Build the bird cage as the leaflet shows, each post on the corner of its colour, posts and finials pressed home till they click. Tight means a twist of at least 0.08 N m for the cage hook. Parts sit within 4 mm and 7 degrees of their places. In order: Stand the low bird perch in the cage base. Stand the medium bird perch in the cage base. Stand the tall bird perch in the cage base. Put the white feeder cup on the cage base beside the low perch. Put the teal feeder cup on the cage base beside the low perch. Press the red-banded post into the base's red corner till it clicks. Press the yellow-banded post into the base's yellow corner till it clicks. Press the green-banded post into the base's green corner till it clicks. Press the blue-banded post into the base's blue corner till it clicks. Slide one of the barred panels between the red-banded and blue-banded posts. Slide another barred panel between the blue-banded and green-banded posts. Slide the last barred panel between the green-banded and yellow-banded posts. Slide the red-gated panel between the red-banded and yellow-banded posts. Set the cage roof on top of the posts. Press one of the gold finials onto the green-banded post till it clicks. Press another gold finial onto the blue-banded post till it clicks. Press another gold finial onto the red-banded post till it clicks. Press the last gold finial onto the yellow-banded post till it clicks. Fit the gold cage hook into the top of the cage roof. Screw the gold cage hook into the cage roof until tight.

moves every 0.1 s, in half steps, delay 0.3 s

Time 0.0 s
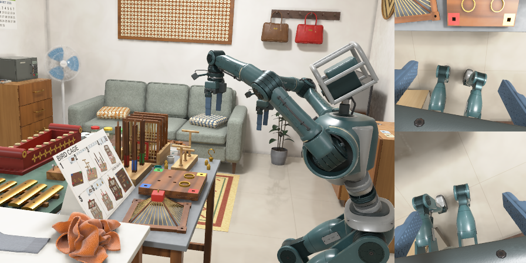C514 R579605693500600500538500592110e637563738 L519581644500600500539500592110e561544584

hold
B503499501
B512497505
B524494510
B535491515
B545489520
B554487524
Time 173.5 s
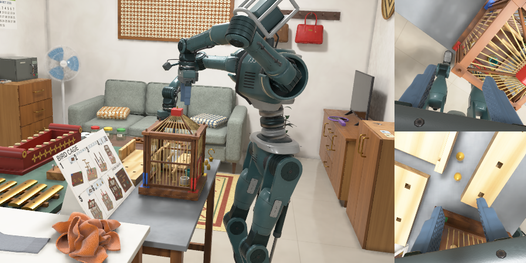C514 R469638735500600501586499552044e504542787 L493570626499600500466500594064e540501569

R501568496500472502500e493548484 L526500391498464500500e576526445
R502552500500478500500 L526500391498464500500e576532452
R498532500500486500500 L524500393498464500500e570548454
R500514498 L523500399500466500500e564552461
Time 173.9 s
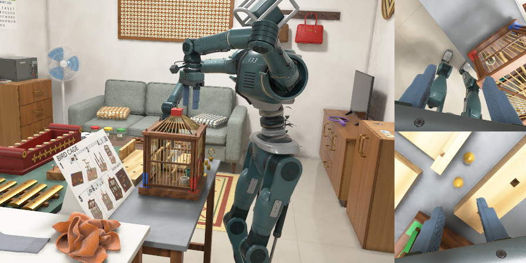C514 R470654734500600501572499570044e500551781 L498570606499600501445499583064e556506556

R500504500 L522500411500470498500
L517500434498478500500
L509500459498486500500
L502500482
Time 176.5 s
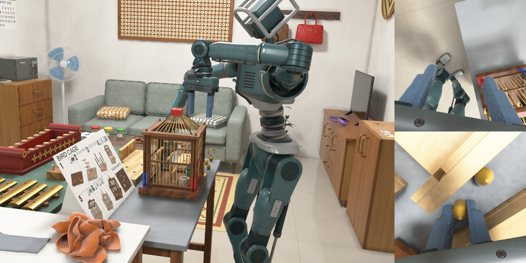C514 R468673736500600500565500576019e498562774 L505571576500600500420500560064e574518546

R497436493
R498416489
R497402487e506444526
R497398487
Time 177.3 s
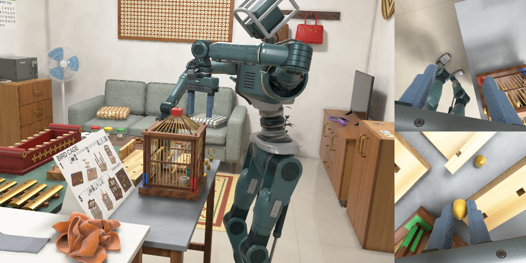C514 R467644732499600500565500576019e501546783 L505571576500600500420500560064e574518546

R497392485
R497394485e505460503
R496396483500498498500
R494398474
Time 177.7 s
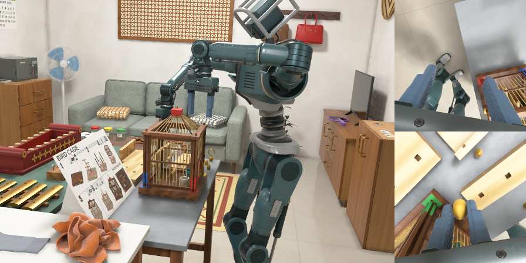C514 R466618729499600500565500576019e505538787 L505571576500600500420500560064e574518546

R491420451
R486440427
R480468414
R480488416e452486432
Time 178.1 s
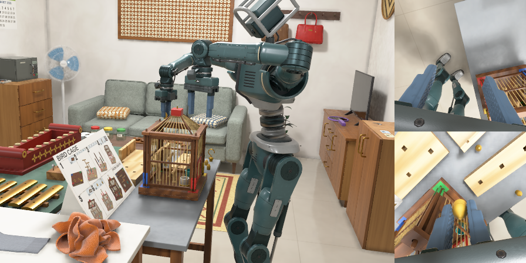C514 R465600723500600500564500577019e503531785 L505571576500600500420500560064e573517546

R485500431e464488443
R490500453500500502500
R495500476
hold
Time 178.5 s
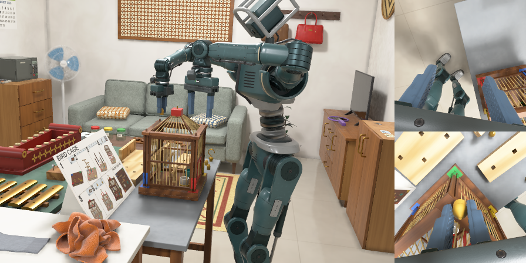C514 R461596706500600500564499577019e493527772 L505571576500600500420500560064e574518546

hold
L500500500
hold
R500504500
R500510502
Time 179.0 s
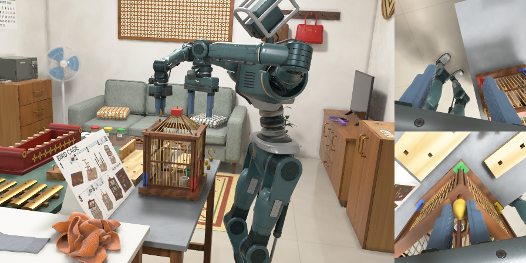C514 R460596703500600500564500577019e492527769 L505571576500600500420500560064e574518546

R500512502
R500512502
R500512502
R500512500
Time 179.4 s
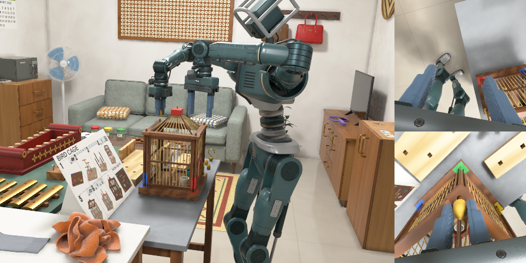C514 R460598703500600500564500577019e492528769 L505571576500600500420500560064e574518546

R500512500
R500510500
R500510500
R500510500
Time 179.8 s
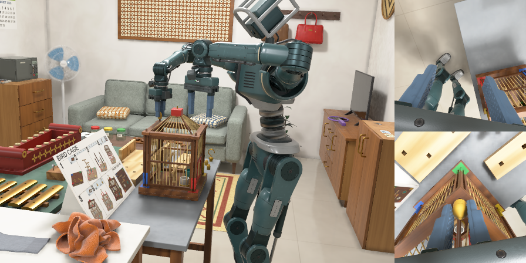C514 R460600703500600500564500577019e492529769 L505571576500600500420500560064e574518546

R500512500
R500510500
R500508500
R500512500
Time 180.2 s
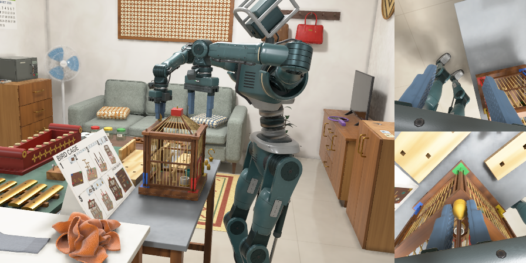C514 R460602703500600500564500577019e492530769 L505571576500600500420500560064e574518546

R502514500
R502518500
R500520502
R500522502
R498502500500500500500
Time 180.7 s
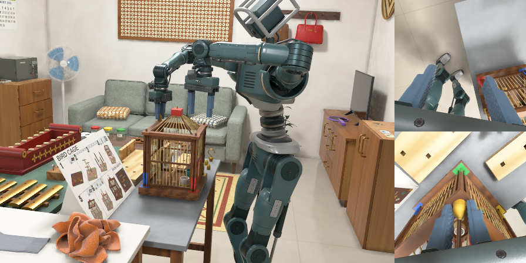C514 R460603703499600500564500576019e491530769 L505571576500600500420500560064e574518546

R500500500
hold
R500500500
hold
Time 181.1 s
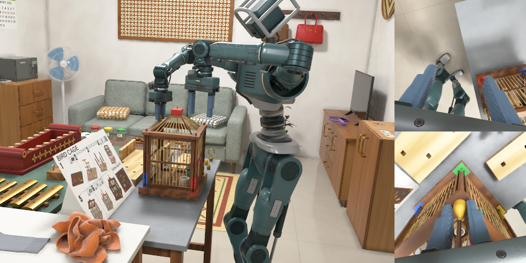C514 R460603703499600500564501576019e492530769 L505571576500600500420500560064e574518546

hold
R500498500500500498500
hold
hold
hold
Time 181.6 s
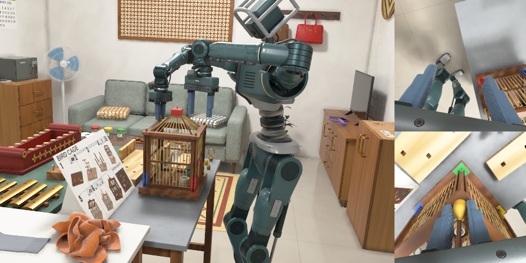C514 R460603703499600500564501576019e492530769 L505571576500600500420500560064e574518546

hold
hold
hold
R500496500500500500525
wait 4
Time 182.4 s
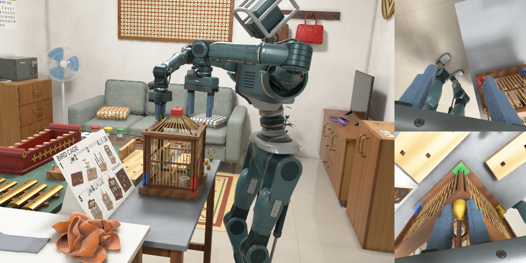C514 R460602703499600500564501576027e492530769 L505571576500600500420500560064e574518546

hold
R502492500
R500476500
R502460509500498500500
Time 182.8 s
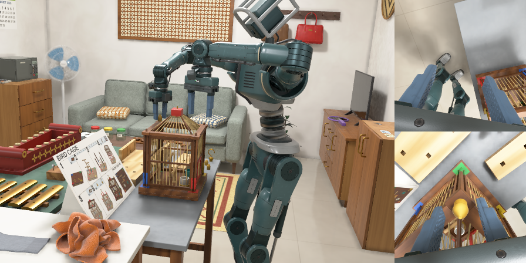C514 R460602703500600500564500576044e492530769 L505571576500600500420500560064e574518546

R504452526500496500500
R509460551500492500500
R515480579500488498500
R517500596500486498500
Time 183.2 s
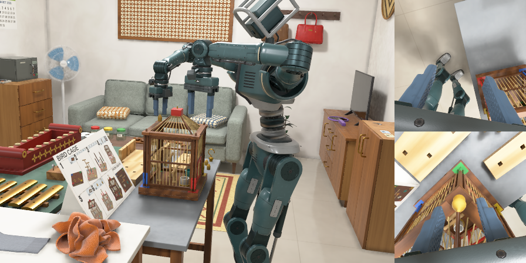C514 R461595705499600500563501577044e494528772 L505571576500600500420500560064e574518546

R518514600502484500500
R518532594502482500500
R517554580502482498500e552522551
R511576560500482498500e536522533
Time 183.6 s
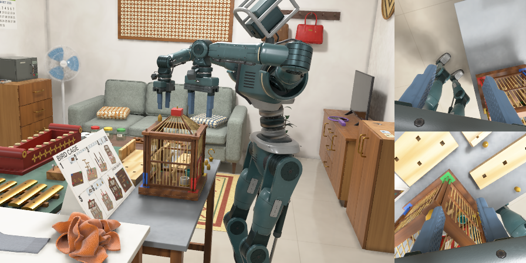C514 R465594727499600500554500584044e505530787 L505571576500600500420500560064e574518546

R505592542500482500500e515524514
R506602530502484500500
R505604524502484500500
R503602521500484500500
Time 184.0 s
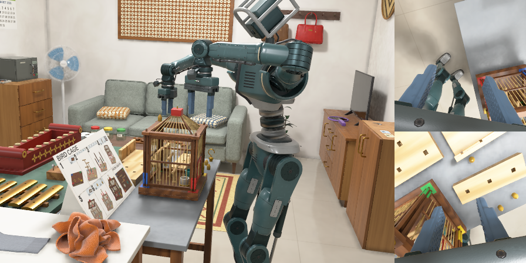C514 R467608738500600500544499590044e513535794 L505571576500600500420500560064e574518546

R503602521500484500500
R503602521500486500500
R503602521500486500500e480528481
R504596519500486502500
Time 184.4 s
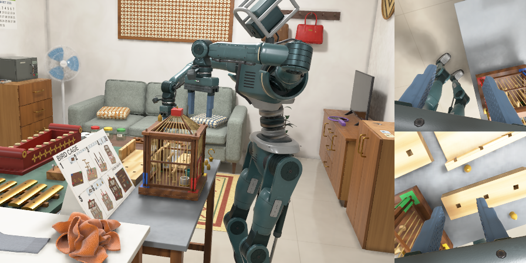C514 R468633743501600502531498595044e511541793 L505571576500600500420500560064e574518546

R504590519500486502500
R505576515500488500500
R502554511500492500500
R501530506500496502500
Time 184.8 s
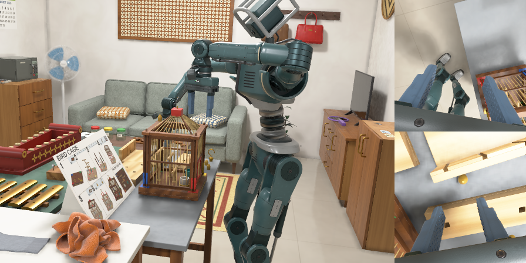C514 R469651747501600501523499597044e507548789 L505571576500600500420500560064e574518546

hold
R500502502
hold
hold
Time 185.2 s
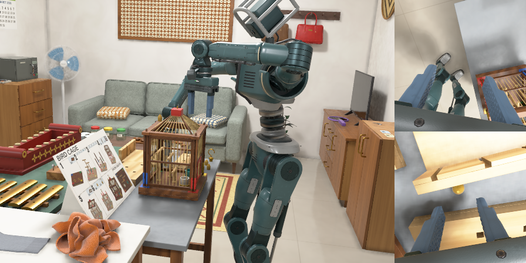C514 R469659749500600501518499598044e506551787 L505571576500600500420500560064e574518546

R496518501
R490536500
R488548499
R490550500500498500500
R494548499
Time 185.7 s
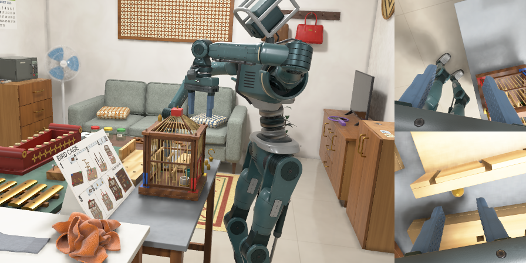C514 R468664749500600501519499598044e504554785 L505571576500600500420500560064e574518546

R498538500500500500500
R500522500
hold
hold
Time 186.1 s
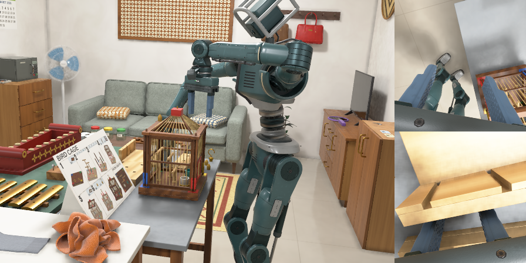C514 R467673749501600501518498598044e502560780 L505571576500600500420500560064e574518546

hold
R500500502500500500460
R500500500500500500460
R500500500500500500460
R500500500500500500467
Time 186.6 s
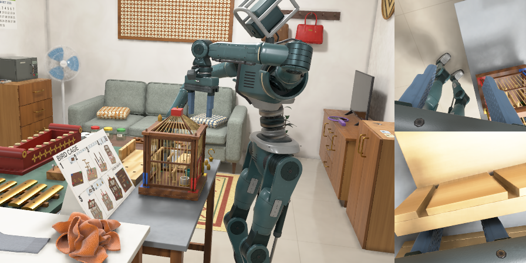C514 R467674749501600501518499598037e502560780 L505571576500600500420500560064e574518546

hold
hold
R500492498
R504476493e497480505
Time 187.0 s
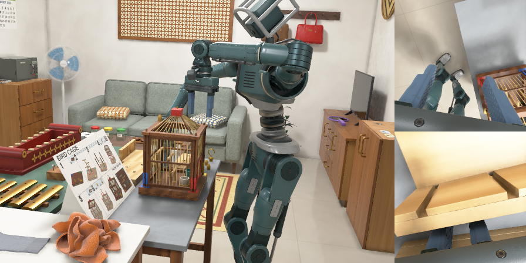C514 R467674749501600501518499598019e502560780 L505571576500600500420500560064e574518546

R507458477
R514448454
R512434447
R503414458
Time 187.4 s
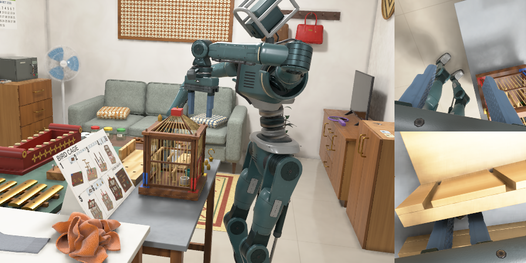C514 R468669747500600501518499598019e501557781 L505571576500600500420500560064e574518546

R497398467
R494396470
R494396470
R494396470
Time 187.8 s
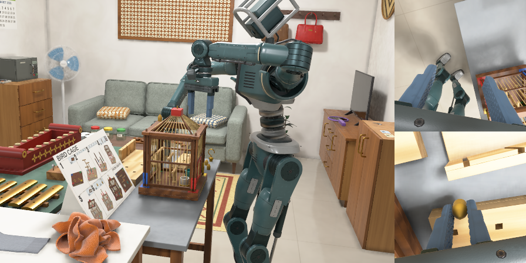C514 R469651737500600501518499598019e502549784 L505571576500600500420500560064e574518546

R495396468e499456504
R492396470
R492398470
R494396470
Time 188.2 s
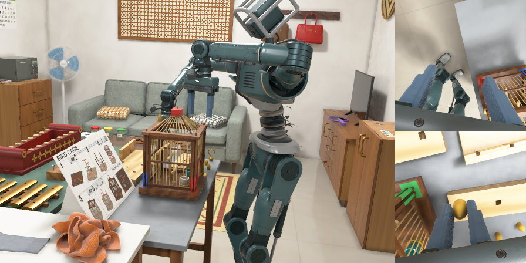C514 R467629731500600501518499598019e504540786 L505571576500600500420500560064e574518546

R493396466
R493400459
R489410446e475462466
R485424429e463460447
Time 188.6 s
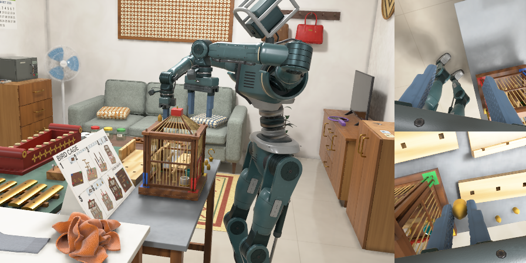C514 R466604723500600501518499598019e503533786 L505571576500600500420500560064e574518546

R481448412e454466430
R480470399
R479488393
R479498393
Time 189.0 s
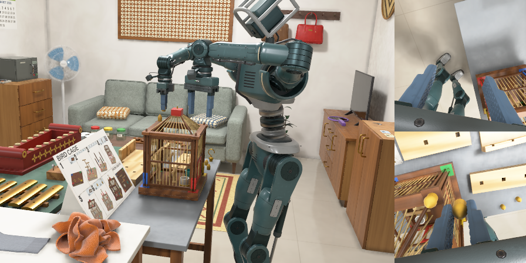C514 R463590710500600501518499598019e496525775 L505571576500600500420500560064e574518546

R477502392
R477506394
R477512392e477502394
R479518395500498502500
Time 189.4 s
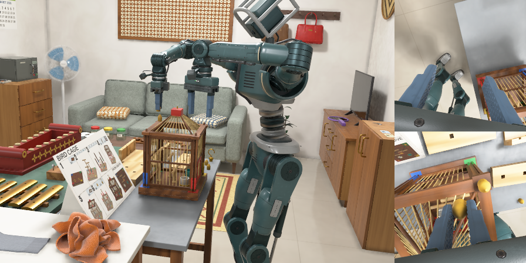C514 R458589687501600501518499598019e486524755 L505571576500600500420500560064e574518546

R480522397
R480526407
R482524424
R486518444
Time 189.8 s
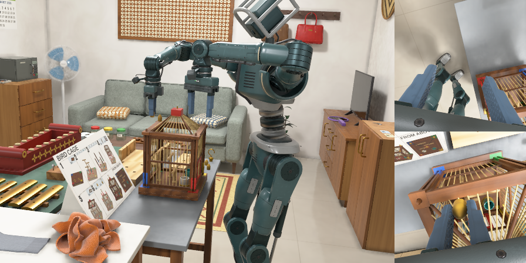C514 R454592664501600501518498598019e483526732 L505571576500600500420500560064e574518546

R491512467
hold
R498502500
hold
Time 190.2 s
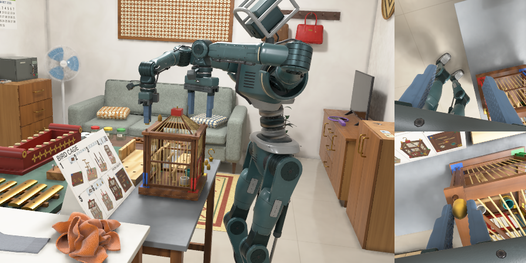C514 R452596652501600501517499598019e483530718 L505571576500600500420500560064e574518546

hold
R500502500
R500506500
R500512500
R500512500
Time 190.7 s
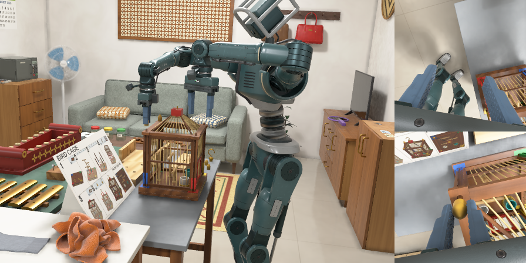C514 R451597652501600501517499598019e483531718 L505571576500600500420500560064e574518546

R500512500
R500510500
R500510500
R500510498
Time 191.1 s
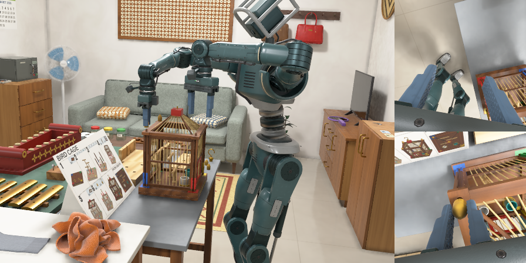C514 R451599652501600501517499598019e483532717 L505571576500600500420500560064e574518546

R500512498
R500512500
R500512500
R498510500
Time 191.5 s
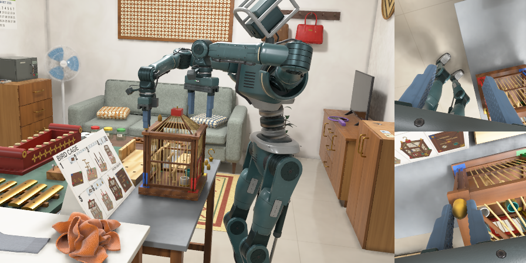C514 R451602651501600501517499598019e483533717 L505571576500600500420500560064e574518546

R498508500
R500510500
R500512500
R500516500
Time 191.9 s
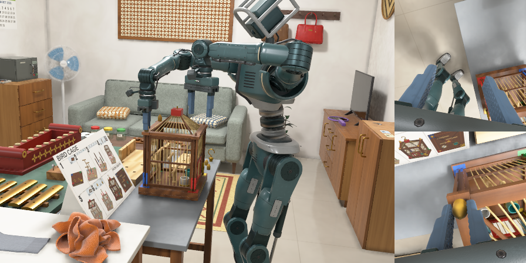C514 R451603651501600501518499598019e483534717 L505570576500600500420500560064e574518546

R500518500
R500522500
R500524500
R498502500
hold
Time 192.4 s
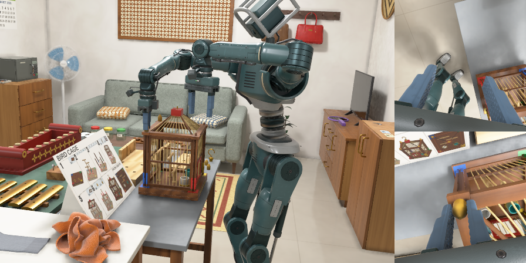C514 R451603651500600501518499598019e483534717 L505570576500600500420500560064e574518546

hold
hold
hold
hold
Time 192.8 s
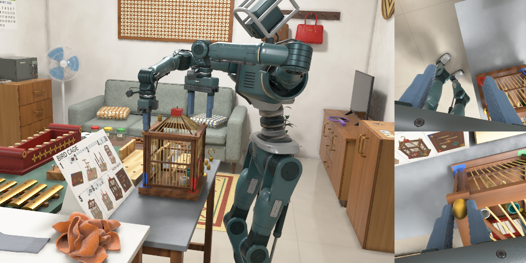C514 R451603651501600501517499598019e483534717 L505571576500600500420500560064e574518546

R500498500
R500496500
hold
hold
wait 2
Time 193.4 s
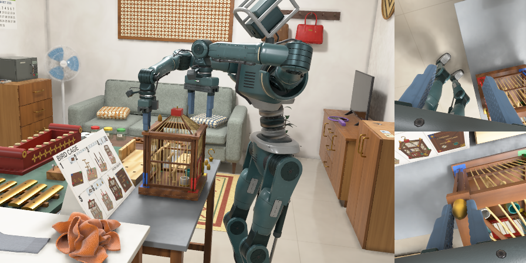C514 R451603651501600501517499598019e483534717 L505571576500600500420500560064e574518546

hold
R500500500
hold
hold
hold
R500500500500500500525
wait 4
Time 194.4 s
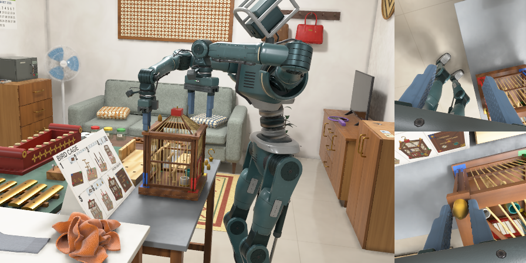C514 R451603651501600501517499598032e483534717 L505571576500600500420500560064e574518546

hold
R500494500
R500480500
R500462500
R500450500
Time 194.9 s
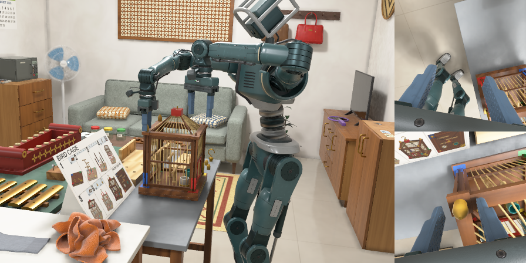C514 R451603651501600501517499598044e483534717 L505571576500600500420500560064e574518546

R500444500
R500438500
R500442500
R500454500
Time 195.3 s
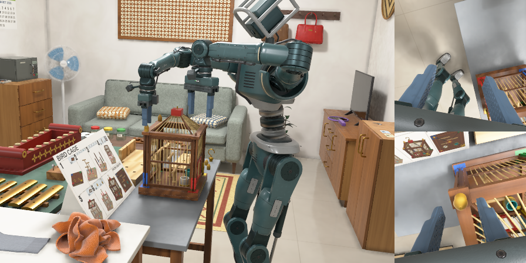C514 R451595651501600501517499598044e483529718 L505571576500600500420500560064e574518546

R500470500
R500486500
hold
hold
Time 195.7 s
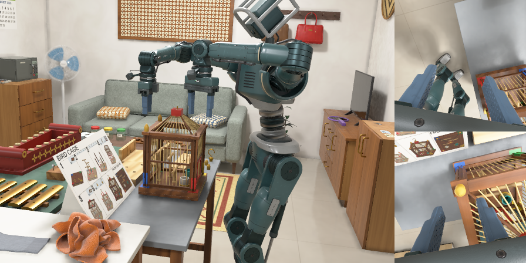C514 R451584651501600500517499598044e484524718 L505571576500600500420500560064e574518546

B500501497
B500506487
B500513472
B500520456
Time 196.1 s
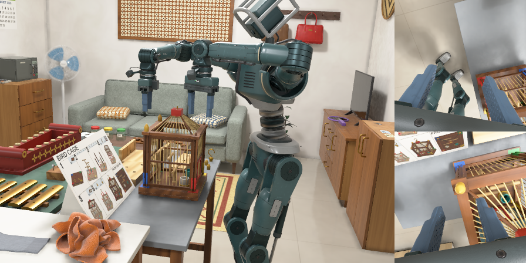C514 R451583652501600501518499598044e484524718 L504571576500600500421500561064e573518546

B500526442
B500530433
B500531430
B500531431
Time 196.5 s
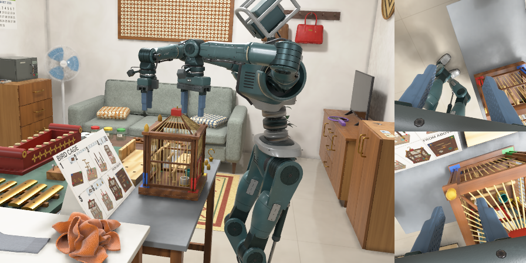C514 R451583660501600500529499596044e491524722 L495571579500600500428500569064e559518541

B500529436
B500524446
B500518459
B500510476
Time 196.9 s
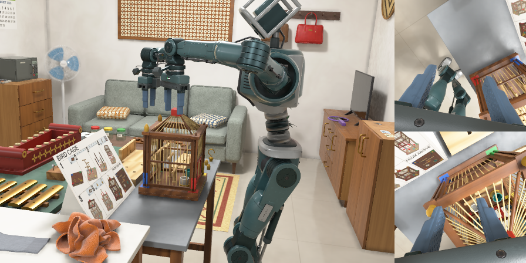C514 R452583674501600500548499588044e504524727 L479571586500600500443500582064e534518536

hold
hold
hold
hold
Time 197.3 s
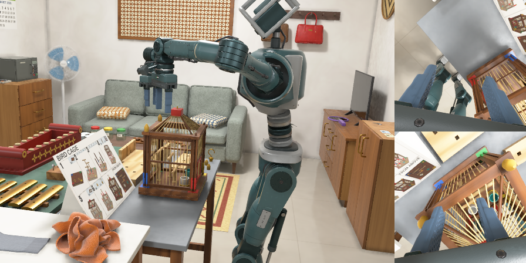C514 R453583680501600500555499584044e510524729 L472571590500600500450500587064e524518535

hold
R514500512500504500500
R529500525500510500500
R549500544500516500500
